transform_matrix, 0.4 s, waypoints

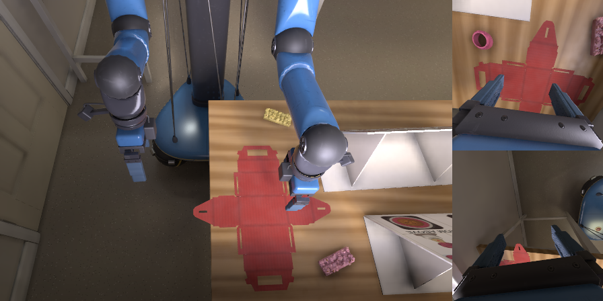R 549 -143 134, 27 0 -96, -96 -9 -27, 94. L 601 215 99, 0 0 -100, 100 0 0, 94. Base. Camera 819 20 746, -44 6 -90, 1 100 6
right matrix: 0.083 -0.958 0.274 0.549 -0.996 -0.086 0.001 -0.143 0.022 -0.273 -0.962 0.134; gripper: 0.094
left matrix: 0.002 1.000 0.000 0.601 1.000 -0.002 0.005 0.215 0.005 0.000 -1.000 0.099; gripper: 0.094
base: 0.000 0.000 0.000

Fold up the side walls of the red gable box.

right matrix: 0.033 -0.961 0.273 0.540 -0.999 -0.033 0.007 -0.098 0.002 -0.273 -0.962 0.084
left matrix: -0.032 1.000 0.000 0.632 0.999 0.032 0.004 0.267 0.004 0.000 -1.000 0.050
